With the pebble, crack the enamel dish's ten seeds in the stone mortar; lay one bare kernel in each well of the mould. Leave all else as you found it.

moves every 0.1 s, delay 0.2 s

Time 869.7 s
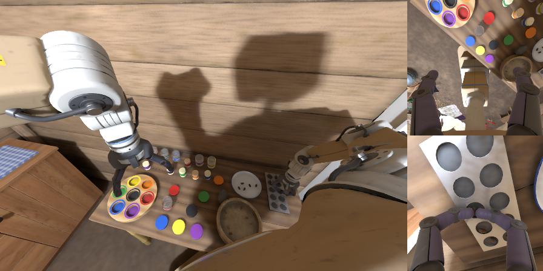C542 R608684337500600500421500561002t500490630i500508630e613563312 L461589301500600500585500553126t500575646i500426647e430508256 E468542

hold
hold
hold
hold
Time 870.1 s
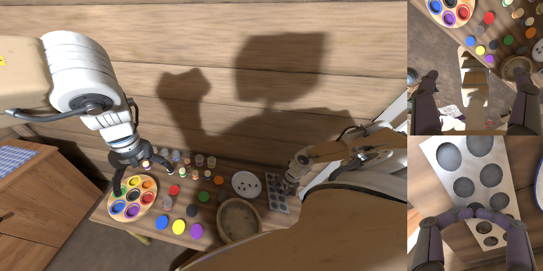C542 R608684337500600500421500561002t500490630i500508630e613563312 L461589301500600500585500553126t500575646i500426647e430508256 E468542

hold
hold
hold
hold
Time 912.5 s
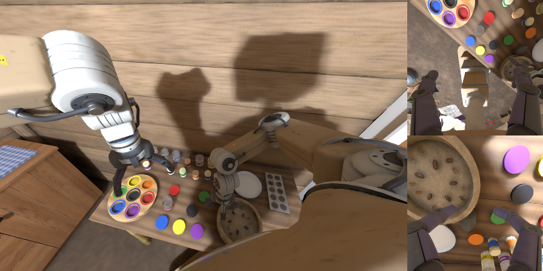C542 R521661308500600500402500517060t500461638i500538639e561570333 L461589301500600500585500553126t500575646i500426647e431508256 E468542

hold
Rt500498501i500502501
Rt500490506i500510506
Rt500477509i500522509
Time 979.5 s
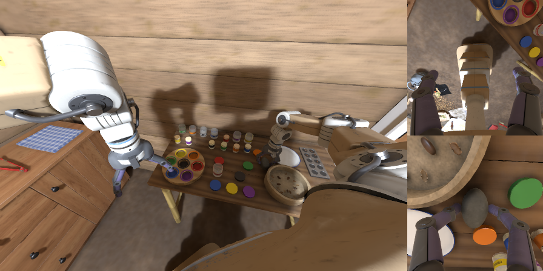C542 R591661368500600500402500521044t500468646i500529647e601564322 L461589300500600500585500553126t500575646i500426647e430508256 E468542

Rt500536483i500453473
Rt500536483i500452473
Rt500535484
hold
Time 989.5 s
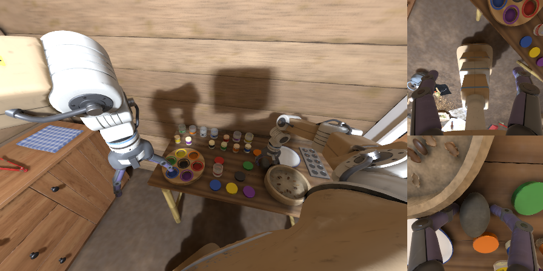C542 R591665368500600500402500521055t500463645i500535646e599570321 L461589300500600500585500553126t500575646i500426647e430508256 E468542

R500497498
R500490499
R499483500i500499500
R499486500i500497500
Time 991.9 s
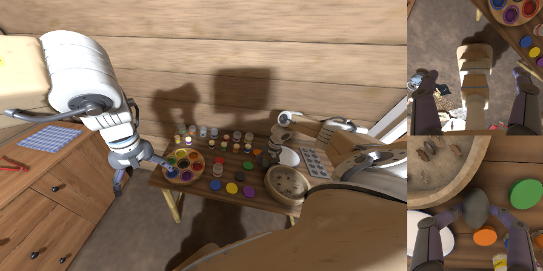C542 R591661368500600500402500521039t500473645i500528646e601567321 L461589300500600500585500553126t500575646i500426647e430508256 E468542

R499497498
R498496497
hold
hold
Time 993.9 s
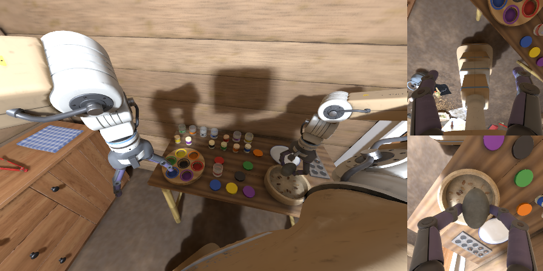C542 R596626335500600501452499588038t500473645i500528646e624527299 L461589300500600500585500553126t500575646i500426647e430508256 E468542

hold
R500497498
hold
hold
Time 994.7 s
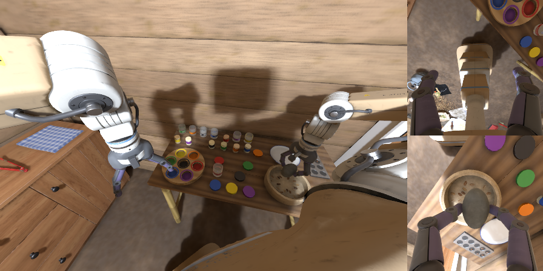C542 R596626334500600500452500588038t500473645i500528646e624526299 L461589300500600500585500553126t500575646i500426647e430508256 E468542

R500498499e497496504
Re495490505
Re494488505
Re494489505
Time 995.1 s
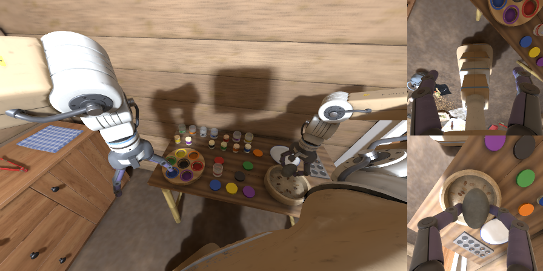C542 R596627334500600500452500588038t500473645i500528646e624526299 L461589300500600500585500553126t500575646i500426647e430508256 E468542

Re493488506
Re493489506
hold
hold
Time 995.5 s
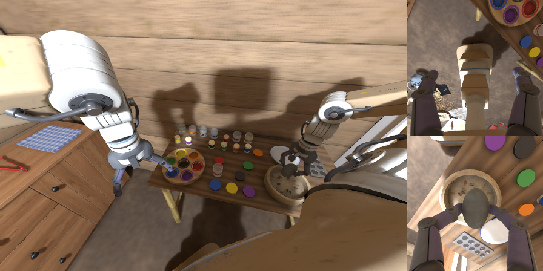C542 R596627334500600500452500588038t500473645i500528646e621520302 L461589300500600500585500553126t500575646i500426647e430508256 E468542

hold
hold
hold
hold
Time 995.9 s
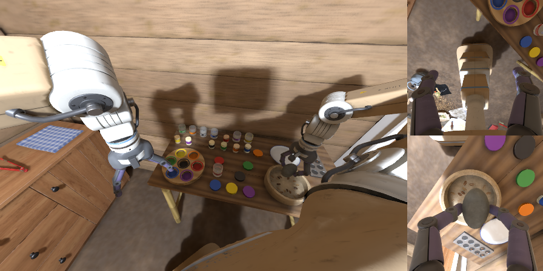C542 R596627334500600500452500588038t500473645i500528646e620518302 L461589300500600500585500553126t500575646i500426647e430508256 E468542

hold
hold
hold
hold
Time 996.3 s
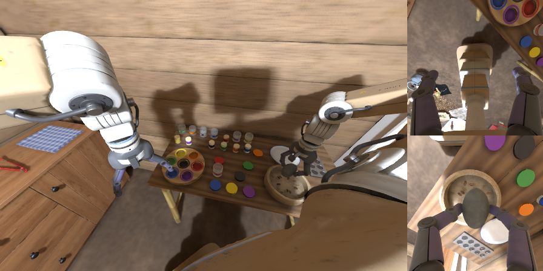C542 R596626334500600500452500588038t500473645i500528646e620518302 L461589300500600500585500553126t500575646i500426647e430508256 E468542

R500509499
R499561501
R500613501501500501500
R501553497501500500500
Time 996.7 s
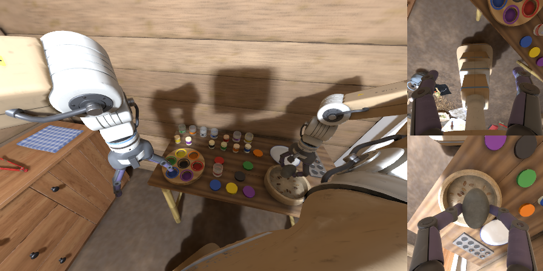C542 R596632335500600500452500588038t500473645i500528646e620520303 L461589300500600500585500553126t500575646i500426647e430508257 E468542

R501437496
R496399499501493499500t500531486
R488454504500477499500
R484504514499466500500
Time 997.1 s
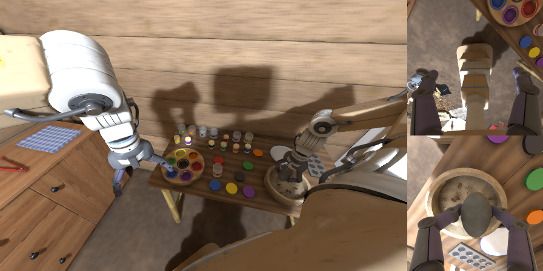C542 R596636335500600501451499587035t500475644i500527645e620530306 L461589300500600500585500553126t500575646i500426647e429508255 E468542

R484524519499462500500
R483525519500462500500
R482522516501462500500
R484516511501469499500
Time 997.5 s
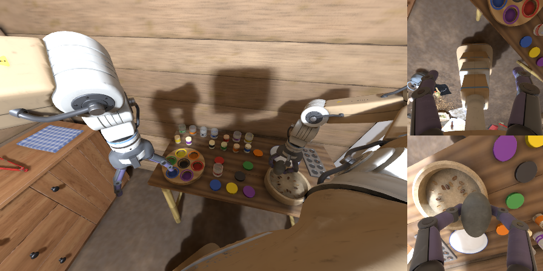C542 R589637342500600500415500553035t500475644i500527645e619533308 L461589301500600500585500553126t500575646i500426647e430508256 E468542

R491507504501483499500
R497499500
hold
hold
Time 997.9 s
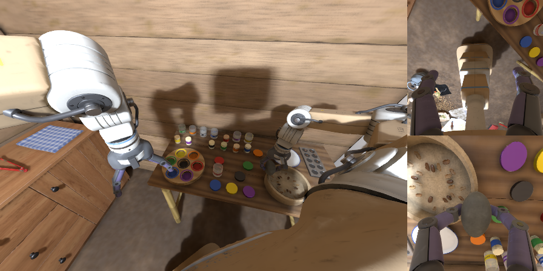C542 R584644346500600500402500520035t500475644i500527645e617551311 L461589300500600500585500553126t500575646i500426647e430508256 E468542

hold
hold
R500498499
R501498499
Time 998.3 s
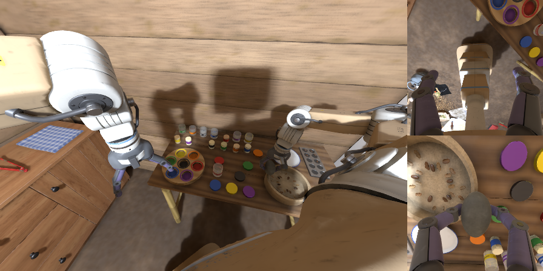C542 R584644346500600500402500520035t500475644i500527645e617551311 L461589300500600500585500553126t500575646i500426647e430508256 E468542

hold
hold
hold
hold
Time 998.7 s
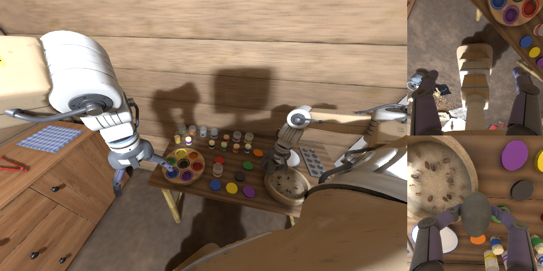C542 R585644346500600500402500520035t500475644i500527645e617551311 L461589300500600500585500553126t500575646i500426647e430508256 E468542

hold
hold
hold
hold
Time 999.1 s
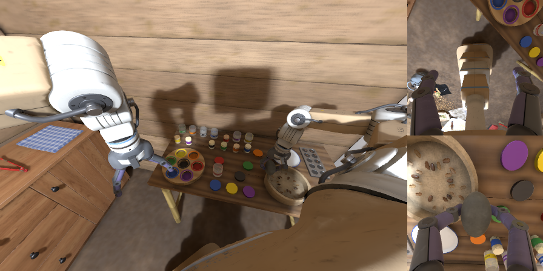C542 R585644346500600500402500520035t500475644i500527645e617551311 L461589300500600500585500553126t500575646i500426647e430508256 E468542

hold
hold
hold
hold
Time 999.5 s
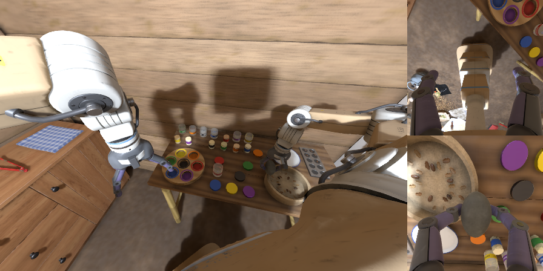C542 R585644346500600500402500520035t500475644i500527645e617551311 L461589300500600500585500553126t500575646i500426647e430508256 E468542

R503494510
R508492523
R512501533e485519512
R513513538500501500500e477522518
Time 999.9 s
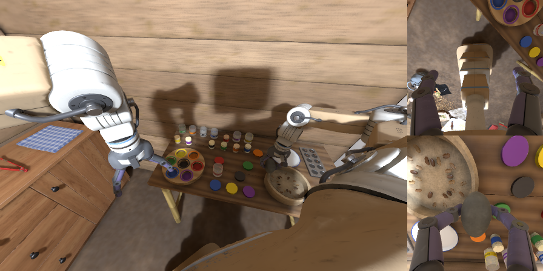C542 R586643350500600501402500520035t500475644i500527645e617552312 L461589300500600500585500553126t500575646i500426647e430508256 E468542

R510525534e472523520
R507535523e472523517
R504535512
R502530504
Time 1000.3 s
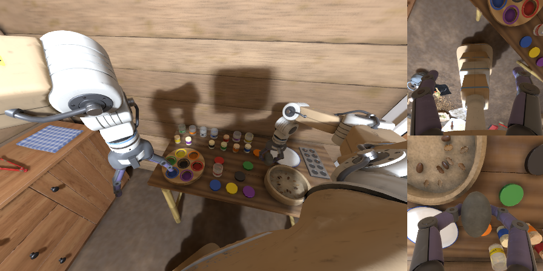C542 R590652365499600499402499521035t500475644i500527645e608560318 L461589300500600500585500553126t500575646i500426647e430508256 E468542

R501522500
R500514499t500524491i500462482
R500506498t500508498i500486496
Rt500499500i500501500
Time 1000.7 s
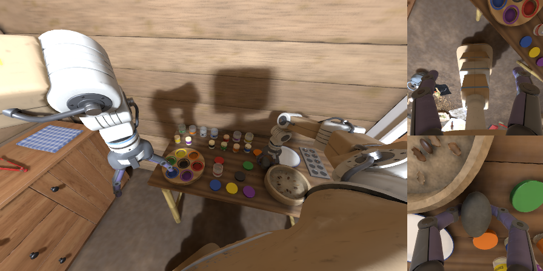C542 R591664368499600500402499521035t500475644i500527645e600568321 L461589300500600500585500553126t500575646i500426647e430508256 E468542

Rt500497500i500503501
Rt500496499i500505500
Rt500491500i500509500
Rt500491501
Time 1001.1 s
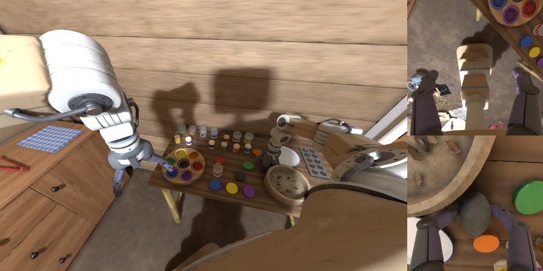C542 R591665368500600500402499521039t500472645i500528646e599569321 L461589300500600500585500553126t500575646i500426647e430508256 E468542

Ri500506500
Ri500502501
Ri500501501
R500497498
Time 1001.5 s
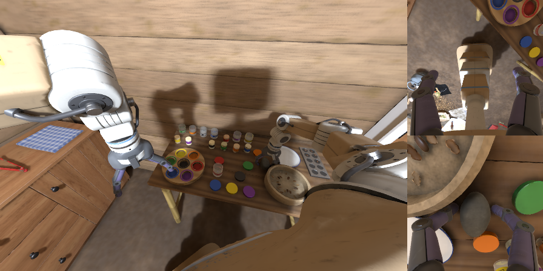C542 R591665368500600500402500521057t500463646i500536646e599569321 L461589300500600500585500553126t500575646i500426647e430508256 E468542

R499490498
R498483499
R499486499
hold
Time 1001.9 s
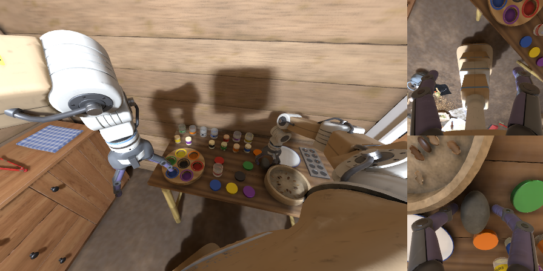C542 R591663368500600500402500521058t500462646i500537647e600568321 L461589300500600500585500553126t500575646i500426647e430508256 E468542

R499497498
hold
hold
Rt500505500i500495500
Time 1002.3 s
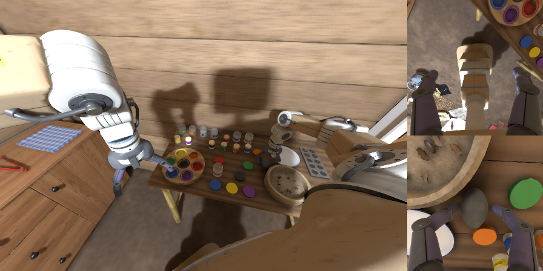C542 R591661368500600500402500521058t500462646i500537647e601567321 L461589300500600500585500553126t500575646i500426647e430508256 E468542

hold
Rt500505500i500495500
Rt500505500i500495500
Rt500505500i500495500
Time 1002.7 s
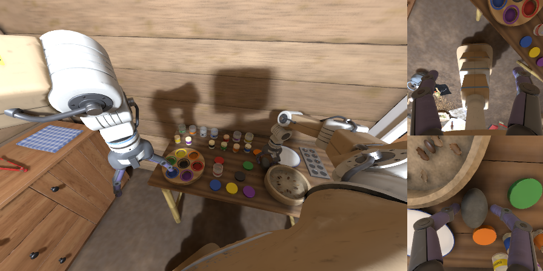C542 R591661368500600500402500521051t500466646i500534647e601567321 L461589300500600500585500553126t500575646i500426647e430508256 E468542

Rt500501500i500495500
Rt500499500i500495500
Rt500507499i500490498
Rt500522493i500471489
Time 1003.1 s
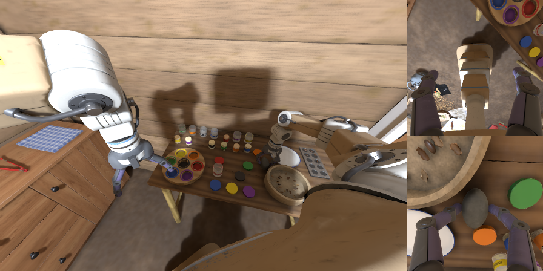C542 R591661368500600500402500521044t500469646i500530647e601567321 L461589300500600500585500553126t500575646i500426647e430508256 E468542

Rt500534486i500456477
Rt500536484i500452473
Rt500536484i500452473
hold
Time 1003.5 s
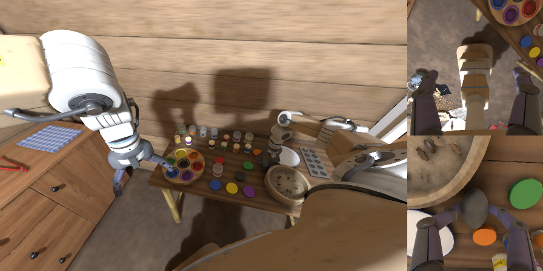C542 R591661368500600500402500521039t500472645i500527646e601567321 L461589300500600500585500553126t500575646i500426647e430508256 E468542

hold
Rt500534485
hold
R499497497
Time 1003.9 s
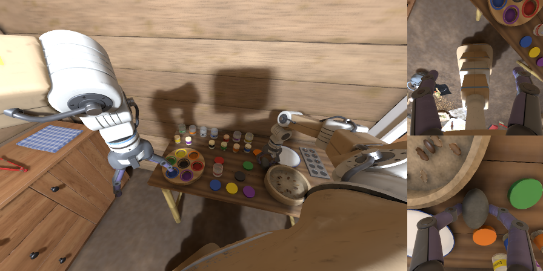C542 R591661368500600500402500521039t500472645i500528646e601567321 L461589300500600500585500553126t500575646i500426647e430508256 E468542

hold
hold
hold
R500495498
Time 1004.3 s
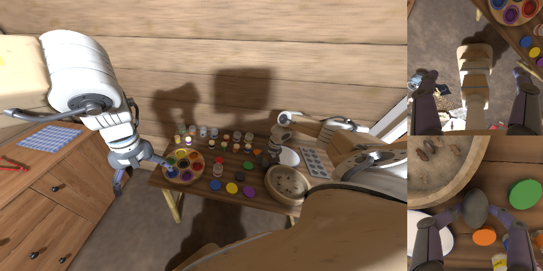C542 R591661368500600500402500521039t500472645i500528646e601567321 L461589300500600500585500553126t500575646i500426647e430508256 E468542

R500485497
R500472497
R503458494
R507449490e519470495
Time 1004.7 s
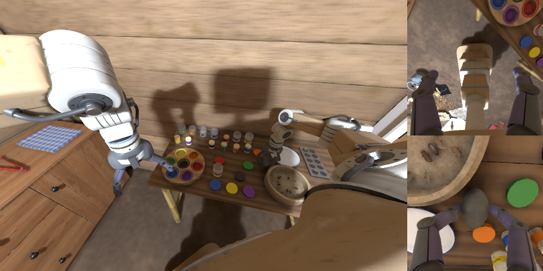C542 R591657368500600500402500521039t500472645i500528646e602566320 L461589300500600500585500553126t500575646i500426647e430508256 E468542

R513449482
R519453474
R526461467
R530471464500500500500
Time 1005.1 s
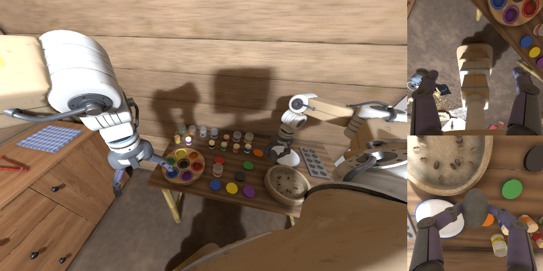C542 R595637363500600501402500521039t500472645i500528646e612553317 L461589300500600500585500553126t500575646i500426647e430508256 E468542

R528482465
R525488468
R519494475
R514497481
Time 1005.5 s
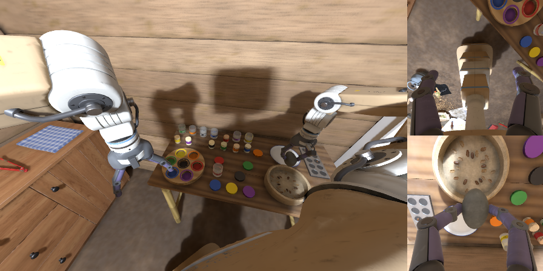C542 R607627349500600501402500521039t500472645i500528646e622532305 L461589300500600500585500553126t500575646i500426647e430508256 E468542

R508497489
R502497495
hold
hold
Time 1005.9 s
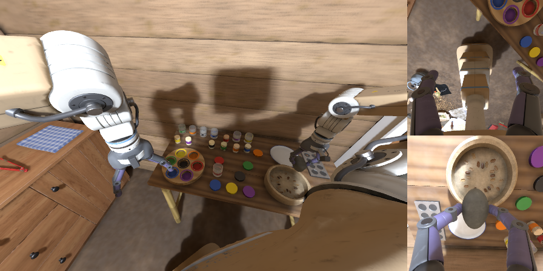C542 R612627343500600501402500521039t500472645i500528646e623524299 L461589300500600500585500553126t500575646i500426647e430508256 E468542

hold
hold
R500498499
R500499499
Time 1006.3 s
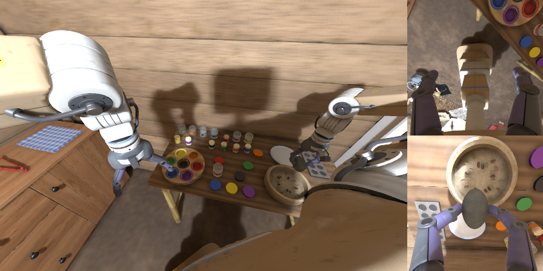C542 R612627343500600501402500521039t500472645i500528646e623524299 L461589300500600500585500553126t500575646i500426647e430508256 E468542

hold
hold
hold
hold
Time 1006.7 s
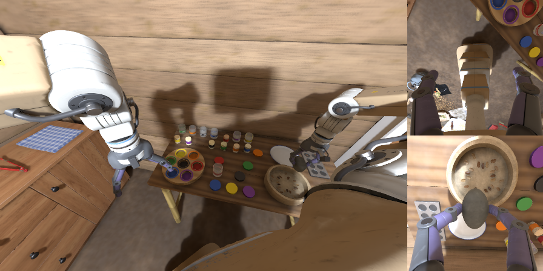C542 R612627343500600500402500521039t500472645i500528646e623524299 L461589300500600500585500553126t500575646i500426647e430508256 E468542

hold
hold
hold
hold
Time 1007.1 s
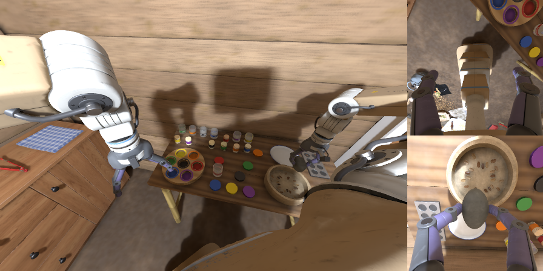C542 R612627343500600500402500521039t500472645i500528646e623524299 L461589300500600500585500553126t500575646i500426647e430508256 E468542

hold
Re498498503
Re496494505
Re495494506
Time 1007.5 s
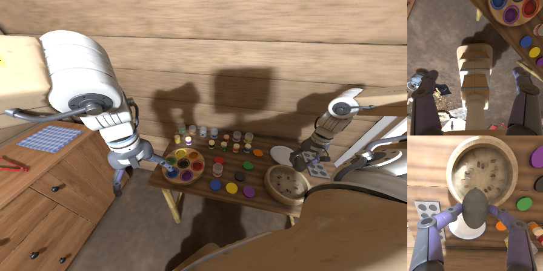C542 R612627343500600501402500521039t500472645i500528646e623524299 L461589300500600500585500553126t500575646i500426647e430508256 E468542

Re494492506
hold
hold
hold
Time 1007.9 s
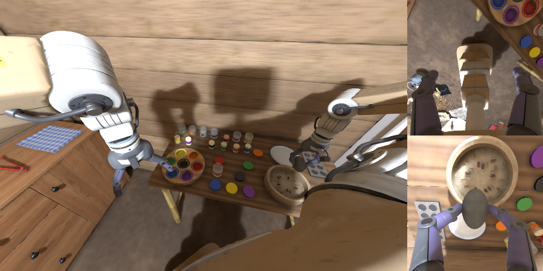C542 R612627343500600500402500521039t500472645i500528646e621521301 L461589300500600500585500553126t500575646i500426647e430508256 E468542

hold
hold
hold
hold
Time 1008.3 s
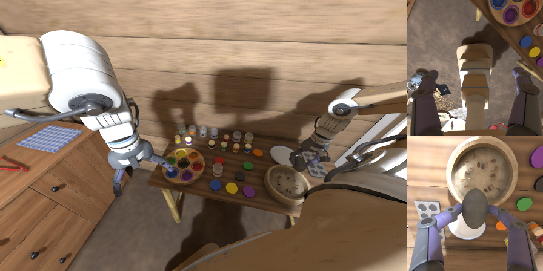C542 R612627343500600500402500521039t500472645i500528646e621520301 L461589300500600500585500553126t500575646i500426647e430508256 E468542

hold
hold
R500508499
R499559500
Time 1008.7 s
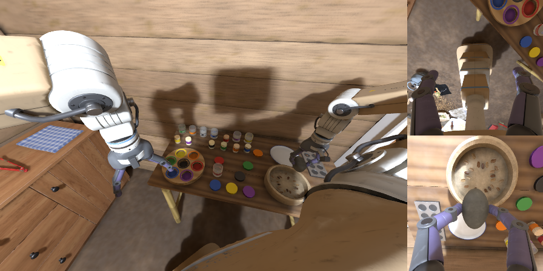C542 R612627343500600500402500521039t500472645i500528646e621520301 L461589300500600500585500553126t500575646i500426647e430508256 E468542

R499611499
R500552497500500500500
R500437497
R491401497
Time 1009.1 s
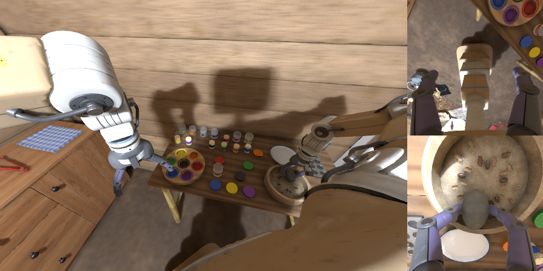C542 R612656343499600499402499521035t500474645i500525645e620540308 L461589301500600500585500553126t500575646i500426647e430508256 E468542

R473453496
R461504502
R459524506
R458524506
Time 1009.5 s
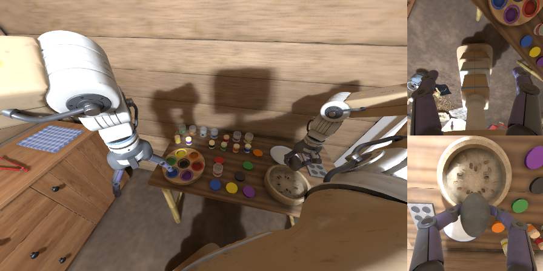C542 R605631344500600501402500521035t500474645i500525645e622523304 L461589301500600500585500553126t500575646i500426647e430508257 E468542

R456523503500499500500
R463517501
R481507499
R496499499
